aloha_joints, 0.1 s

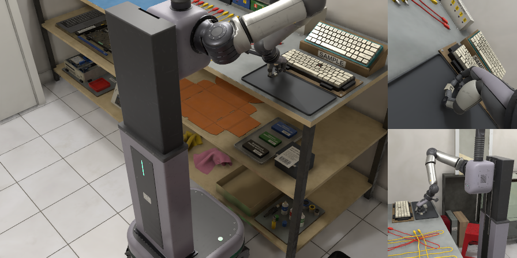R joints 117 28 31 128 -148 -52 124, 431 -78 5, 0 0 -100, 100 4 0, 5, tips 15 25 90, 15 50 91, 6 37 55, -8 34 50. Torso joints 792. Base. Camera -784 -1043 976, 50 60 -62, 75 -66 -4
[2.035, 0.497, 0.539, 2.232, -2.583, -0.909, 2.167, 0.07, 0.015, 0.025, 0.090, 0.015, 0.050, 0.091, 0.006, 0.037, 0.055, -0.008, 0.034, 0.050, 0.792, 0.000, 0.000, 0.000]

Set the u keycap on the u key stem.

[2.048, 0.501, 0.538, 2.240, -2.575, -0.907, 2.162, 0.00, 0.016, 0.031, 0.088, 0.016, 0.044, 0.088, 0.005, 0.037, 0.054, -0.008, 0.034, 0.049, 0.792, 0.000, 0.000, 0.000]
